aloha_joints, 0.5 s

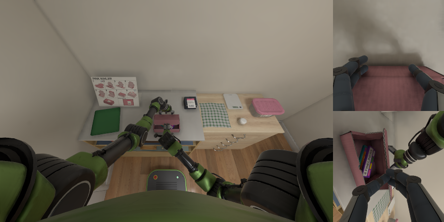R joints -46 -12 113 -15 -86 44, 458 -1 1062, 88 1 -47, 47 1 88, 0, tips 0 -5 144, 12 3 146, -12 4 146. L joints -16 32 42 41 -62 80, 654 1 926, 21 1 -98, -9 -100 -3, 90, tips 0 54 145, 12 -53 147, -12 -53 147. Torso joints 832. Base. Head 0 57. Camera 105 0 1824, 54 0 -84, 0 -100 0
[-0.277, 0.564, 0.729, 0.723, -1.074, 1.397, 0.71, 0.000, 0.054, 0.145, 0.012, -0.053, 0.147, -0.012, -0.053, 0.147, -0.800, -0.205, 1.978, -0.269, -1.498, 0.770, 0.00, 0.000, -0.005, 0.144, 0.012, 0.003, 0.146, -0.012, 0.004, 0.146, 0.832, 0.000, 0.000, 0.000, 0.001, 1.000]

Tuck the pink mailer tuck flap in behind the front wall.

[-0.274, 0.567, 0.723, 0.733, -1.076, 1.389, 0.71, 0.000, 0.053, 0.145, 0.012, -0.053, 0.147, -0.012, -0.053, 0.147, -0.788, -0.198, 1.929, -0.266, -1.455, 0.770, 0.00, 0.000, -0.004, 0.144, 0.012, 0.000, 0.145, -0.012, 0.002, 0.146, 0.832, 0.000, 0.000, 0.000, 0.003, 1.000]
